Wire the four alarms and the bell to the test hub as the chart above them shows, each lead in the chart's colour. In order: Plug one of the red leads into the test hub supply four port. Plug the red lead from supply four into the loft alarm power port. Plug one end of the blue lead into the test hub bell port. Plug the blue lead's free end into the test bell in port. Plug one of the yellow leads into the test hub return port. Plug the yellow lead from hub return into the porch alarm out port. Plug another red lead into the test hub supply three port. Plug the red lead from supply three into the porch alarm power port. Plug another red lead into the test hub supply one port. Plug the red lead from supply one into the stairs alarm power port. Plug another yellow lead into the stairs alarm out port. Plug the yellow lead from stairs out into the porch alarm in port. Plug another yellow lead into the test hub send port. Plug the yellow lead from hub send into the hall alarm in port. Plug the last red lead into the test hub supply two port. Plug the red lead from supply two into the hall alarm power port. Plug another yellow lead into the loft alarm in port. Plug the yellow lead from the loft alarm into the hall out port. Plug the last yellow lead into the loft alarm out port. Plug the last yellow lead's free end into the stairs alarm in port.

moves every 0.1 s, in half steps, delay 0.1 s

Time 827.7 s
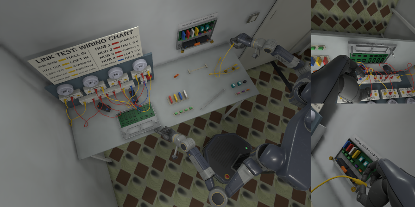C570 R623782463454584530431445547000t518535606i521556608m507545563r490543556l478542551e734782410 L494810315410500544489403477016t515475625i515431626m507456574r490460566l479461559e576780223

R494448489506500508500
R493448488506500508500t503512493i501487491
R494448489505500509500
R495450491505500509500
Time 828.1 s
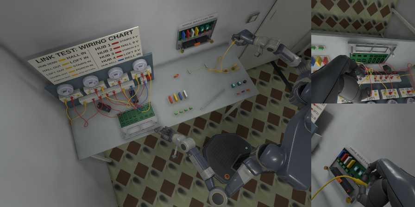C570 R622771461450580534434440545000t518535606i519556608m507545563r490543556l478542551e733780411 L494810315410500544489403477016t515475625i515431626m507456574r490460566l479461559e576780223

R498462491505500506500i503488492
R499476493504500505500
R499488496
hold
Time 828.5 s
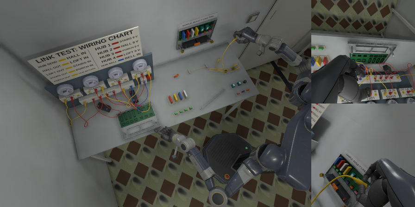C570 R621764460447577536437436543000t519535606i519556608m507545563r490543556l478542551e732778412 L494810315410500544489403477016t515475625i515431626m507456574r490460566l479461559e576780223

hold
hold
hold
R504500499
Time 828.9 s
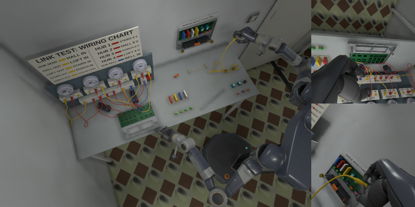C570 R620764460447577536437436543000t519535606i519556608m507545563r490543556l478542551e732778412 L494810315410500544489403477016t515475625i515431626m507456574r490460566l479461559e576780223

hold
hold
hold
hold
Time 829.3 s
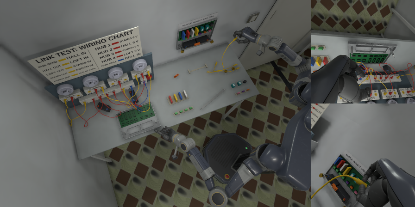C570 R621764460447576536437436543000t519535606i519556608m507545563r490543556l478542551e732778412 L494810315410500544489403477016t515475625i515431626m507456574r490460566l479461559e576780223

hold
hold
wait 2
R503492497
R503484495
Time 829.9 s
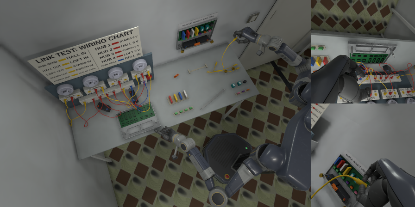C570 R621764460447577536437436543000t519535606i519556608m507545563r490543556l478542551e732778412 L494810315410500544489403477016t515475625i515431626m507456574r490460566l479461559e576780223

R504474492501498502500e504482505
R504464489503496503500e504478505
R507458489501498504500e504478505
R505456491501498504500
